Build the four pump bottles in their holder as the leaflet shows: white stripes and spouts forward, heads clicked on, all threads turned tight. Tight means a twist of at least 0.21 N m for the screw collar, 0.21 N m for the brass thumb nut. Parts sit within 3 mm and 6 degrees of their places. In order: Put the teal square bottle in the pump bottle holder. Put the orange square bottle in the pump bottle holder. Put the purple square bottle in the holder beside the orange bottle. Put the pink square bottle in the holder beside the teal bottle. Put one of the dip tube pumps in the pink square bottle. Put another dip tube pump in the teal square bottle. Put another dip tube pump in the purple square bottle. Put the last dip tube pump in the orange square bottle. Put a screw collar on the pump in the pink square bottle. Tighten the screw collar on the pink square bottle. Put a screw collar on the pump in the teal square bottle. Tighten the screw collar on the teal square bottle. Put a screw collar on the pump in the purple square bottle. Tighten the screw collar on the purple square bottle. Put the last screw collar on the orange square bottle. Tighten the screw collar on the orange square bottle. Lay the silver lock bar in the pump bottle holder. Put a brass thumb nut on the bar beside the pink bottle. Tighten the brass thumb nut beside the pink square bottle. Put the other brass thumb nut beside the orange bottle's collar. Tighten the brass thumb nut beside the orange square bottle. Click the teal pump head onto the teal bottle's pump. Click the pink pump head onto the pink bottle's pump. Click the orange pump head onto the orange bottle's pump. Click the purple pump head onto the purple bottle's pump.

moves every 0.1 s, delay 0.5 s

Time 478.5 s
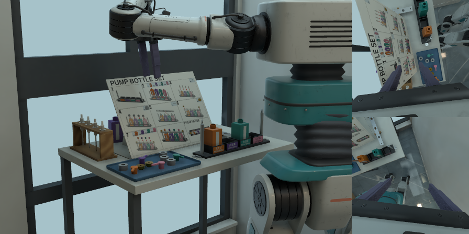C512 R637514652500600500598500519128e707460629 L475545643511599508559500419060e465500566

hold
hold
B502500495
B506500480
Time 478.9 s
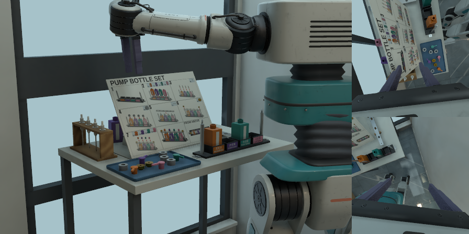C512 R637514652500600500598500519128e707460629 L461544644508600505558500418060e465498568

B511500463
L501500503499501500500 B514499451
R501501501 B515499449
R501500500 L501500500 B512499458
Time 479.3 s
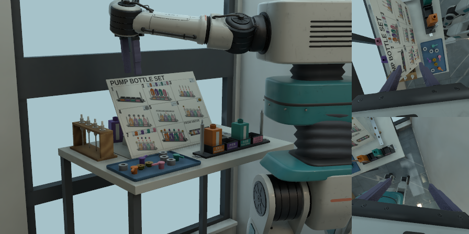C512 R637514652500600500598500519128e707460629 L461544644507600505558500418060e465498568

B507500476
L499500498
L498500498
hold
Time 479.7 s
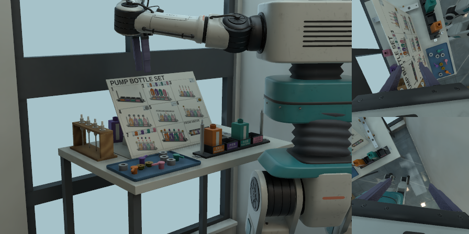C512 R646514653500600500600500507128e712460623 L471544665508600504547500412060e465497586

hold
hold
L491497502
L479495504499501501500
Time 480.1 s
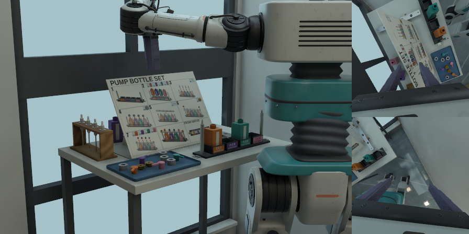C512 R652514652500600500600500501128e717460617 L477544676508600503541499409060e467497602

L464500508499501503500
L452506511499501504500
L447512512499501504500
L448518512499502504500
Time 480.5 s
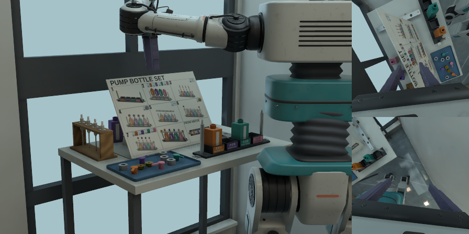C512 R651514652500600500600500501128e716460617 L476544675508600503542500409060e467497601

L455528510499502504500
L465536508
L477542506500500503500
L487544504
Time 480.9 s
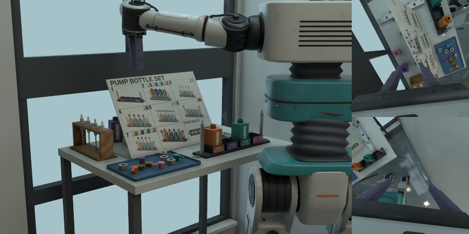C512 R651514652500600500600500501128e716460617 L459544679505600502540499408060e468496605

L494544502e499511502
L497542501e499511502
L499541500e500510500
L500539500
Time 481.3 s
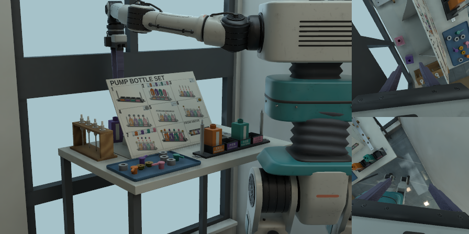C512 R651514652500600500600500501128e716460617 L441557683502600500539499408060e471497614

L500530500
L500520500
L500510500
hold
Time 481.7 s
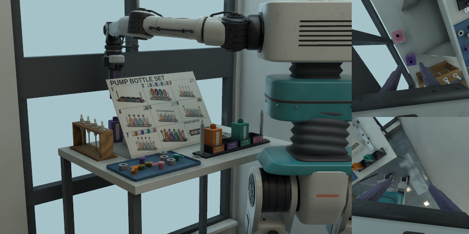C512 R651514652500600500600500501128e716460617 L439577684500600499539500408060e472502617

hold
L500506499
L499514498
L499519497500499500500
